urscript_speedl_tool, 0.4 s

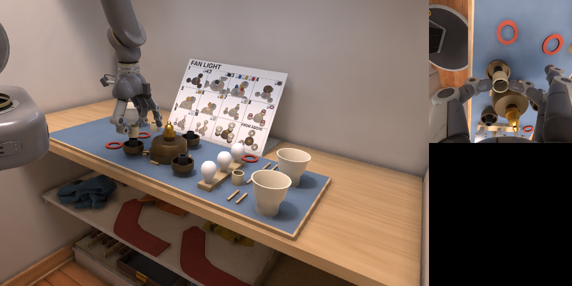R -229 343 918, 2 100 4, 42 -4 91, 28, tips 0 -27 157, 30 99 175, 0 25 159, -30 95 176. Base. Camera 440, 2 38 93, 100 -6 0

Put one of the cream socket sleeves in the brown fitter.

speedl(in_tool([-0.003, -0.008, 0.015, 0.00, 0.00, 0.00]), a=5)
rq_move(233)
set_thumb([0.000, 0.000, 0.000])
set_index([0.000, 0.000, 0.000])
set_middle([0.000, 0.000, 0.000])
set_ring([0.000, 0.000, 0.000])
set_base([0.000, 0.000, 0.000])
